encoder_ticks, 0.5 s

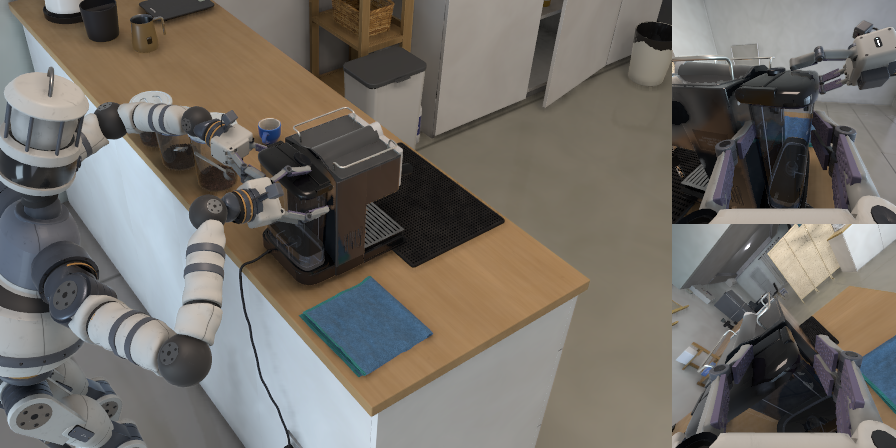R joints 143 76 92 126 58 64 97, 492 -303 250, 97 3 -23, -13 -76 -64, 77. L joints 114 21 104 88 109 24 -15, 494 -153 210, 26 -96 -12, -96 -26 -3, 69. Torso joints 399. Camera -193 -1360 1223, 44 63 -64, 82 -57 1
3676,2916,3097,3483,2705,2780,3155,77,3344,2283,3234,3053,3284,2320,1875,69,399

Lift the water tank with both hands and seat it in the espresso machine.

3678,2917,3097,3483,2706,2780,3154,72,3345,2283,3233,3053,3283,2320,1878,59,399
